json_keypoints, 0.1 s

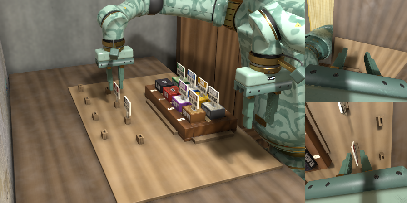R 582 -218 85, 0 -1 -100, 100 -2 0, 22. L 393 265 159, 0 1 -100, 100 -2 0, 45. Base. Camera 865 855 541, -32 -85 -42, -93 36 -1
{"right": {"points": [582.0, -217.7, 205.2, 560.8, -217.8, 85.3, 602.8, -218.9, 85.2]}, "left": {"points": [393.1, 264.5, 278.5, 425.9, 264.8, 158.6, 360.7, 265.9, 158.5]}, "base": [0.0, 0.0, 0.000]}

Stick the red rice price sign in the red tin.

{"right": {"points": [581.7, -217.5, 196.6, 560.6, -217.4, 76.6, 602.5, -218.4, 76.5]}, "left": {"points": [393.0, 264.5, 278.6, 425.9, 264.8, 158.6, 360.6, 266.0, 158.5]}, "base": [0.1, 0.0, 0.000]}
